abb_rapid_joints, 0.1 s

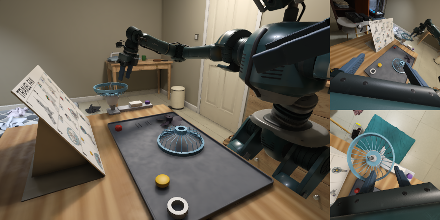R joints 73 67 -57 94 -114 99 63, 504 -458 184, 24 -23 -94, -68 -73 0, 51. L joints 32 54 19 117 -75 90 -9, 412 286 348, 51 -74 -44, -79 -60 9, 110. Torso joints 325. Base. Camera 633 472 362, -33 -87 -36, -94 35 2
T_ROB_R: MoveAbsJ [73.2,67.1,-57.1,93.8,-113.7,99.3,62.7], vmax, fine, tool0;
T_ROB_R: g_MoveTo 50.8;
T_ROB_L: MoveAbsJ [31.5,54.3,19.0,117.3,-75.3,89.8,-9.2], vmax, fine, tool0;
T_ROB_L: g_MoveTo 110.0;
Set_torso [325.4];
Set_base [0.0,0.0,0.0];

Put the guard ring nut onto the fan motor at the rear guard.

T_ROB_R: MoveAbsJ [72.6,65.1,-57.0,100.1,-112.4,99.5,62.0], vmax, fine, tool0;
T_ROB_R: g_MoveTo 59.9;
Set_base [-0.1,0.0,0.0];
